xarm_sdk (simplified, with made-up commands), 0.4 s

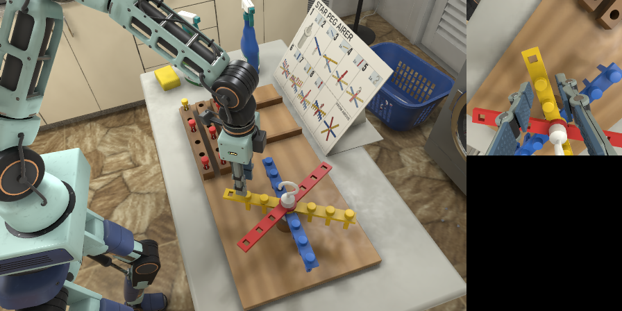R 482 -9 162, 0 1 -100, 48 88 1, 36. Base. Camera 419 -509 843, 6 65 -76, 98 -18 -8
arm.set_servo_cartesian([482.2, -8.7, 161.5, 179.5, -0.1, 151.6])
arm.set_gripper_position(223)
base.move(0.0, 0.0, 0.0)

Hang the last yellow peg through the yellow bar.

arm.set_servo_cartesian([457.3, 77.9, 173.9, 180.0, -0.2, 140.9])
base.move(0.0, 0.1, 0.0)
